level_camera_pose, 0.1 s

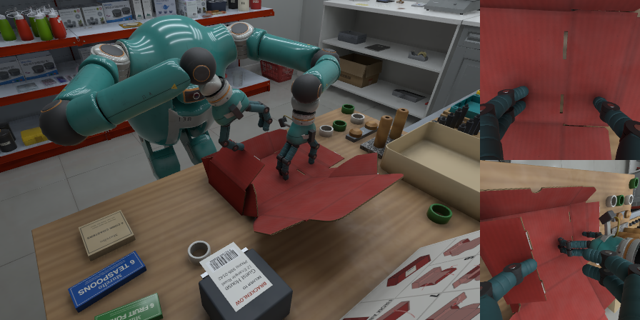R 26 385 649, 48 84 25, 74 -54 40, 59, tips 0 -39 138, 12 37 138, -12 37 138. L 160 517 698, 0 100 -2, 82 1 58, 93, tips 0 56 145, 12 -52 146, -12 -57 147. Base. Camera 1335, -1 58 82, 100 2 0
R506596412548584525574446540059t500500500i500500500m500500500 L540629425500600498582501558093t500500500i500500500m500500500 B500500500

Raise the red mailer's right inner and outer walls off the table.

R508593412539590521578456545059 L540631425500600499581501558084t500492501i500504501m500503501
